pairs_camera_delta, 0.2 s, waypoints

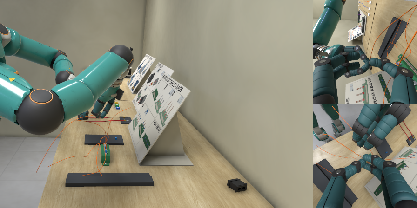R -184 31 1002, -36 67 64, 40 -51 76, 0, tips 0 -6 144, 12 4 146, -12 2 145. L -222 17 1000, 52 46 -72, -19 88 43, 19, tips 0 18 129, 12 -18 131, -12 -18 131. Base. Camera 435, 9 -97 -22

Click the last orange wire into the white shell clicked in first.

R: position x=+0 y=+0 z=+0 thumb thumb_x=+0 thumb_y=+6 thumb_z=-3 index index_x=+0 index_y=-6 index_z=-3 middle middle_x=+0 middle_y=-3 middle_z=-2 | L: position x=+0 y=+9 z=-1 rotation rx=+2.5 ry=+1.1 rz=-3.7 grip=-4 thumb thumb_x=+0 thumb_y=-3 thumb_z=-1 index index_x=+0 index_y=+3 index_z=-1 middle middle_x=+0 middle_y=+3 middle_z=-1 | base forward=+0 left=+0 turn_left=+0.0
